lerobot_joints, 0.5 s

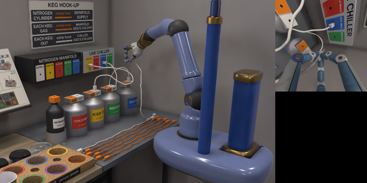R joints 17 21 -16 86 40 30 -6, 660 -267 367, 75 -16 -64, 36 -72 60, 8, tips 0 -15 146, 5 3 142, -14 7 146. Torso joints 581. Base. Camera -568 1346 702, 56 -79 -26, -81 -58 2
{"j1.pos": 16.6, "j2.pos": 20.7, "j3.pos": -16.2, "j4.pos": 86.5, "j5.pos": 40.1, "j6.pos": 30.0, "j7.pos": -6.0, "grip.pos": 6, "thumb_x.pos": 0.0, "thumb_y.pos": -14.6, "thumb_z.pos": 145.9, "index_x.pos": 4.9, "index_y.pos": 2.8, "index_z.pos": 142.2, "middle_x.pos": -13.7, "middle_y.pos": 7.2, "middle_z.pos": 145.7, "t1.pos": 580.9, "forward.pos": 0.0, "left.pos": 0.0, "turn_left.pos": 0.0}

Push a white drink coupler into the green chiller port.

{"j1.pos": 19.0, "j2.pos": 37.2, "j3.pos": -12.6, "j4.pos": 68.0, "j5.pos": 46.9, "j6.pos": 26.1, "j7.pos": -7.0, "grip.pos": 0, "thumb_x.pos": -2.0, "thumb_y.pos": 2.3, "thumb_z.pos": 136.0, "index_x.pos": 3.5, "index_y.pos": 1.7, "index_z.pos": 141.7, "middle_x.pos": 3.2, "middle_y.pos": -11.7, "middle_z.pos": 130.8, "t1.pos": 581.0, "forward.pos": 0.0, "left.pos": 0.0, "turn_left.pos": 0.0}
